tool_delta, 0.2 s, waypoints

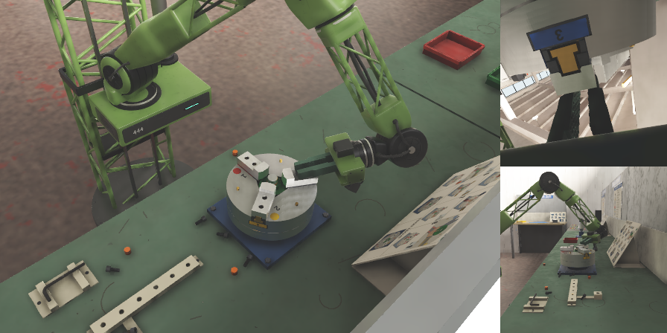R 113 694 659, -96 17 -21, 21 0 -98, 12. Base. Camera 838, 2 72 70, 100 -2 0

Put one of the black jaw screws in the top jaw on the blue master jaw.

R499500500500500501515 B500500500
